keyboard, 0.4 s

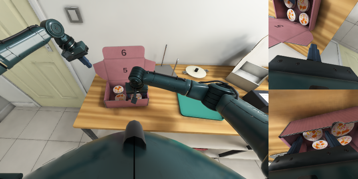R 12 487 382, 0 97 26, -100 2 -8, 78. L -250 339 476, 33 93 17, -94 35 -7, 0. Base. Head 0 49. Camera 535, 0 75 66, 100 0 0

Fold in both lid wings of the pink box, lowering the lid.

R> d23 r73 w7 k2 q9 l1 x38 L> d1
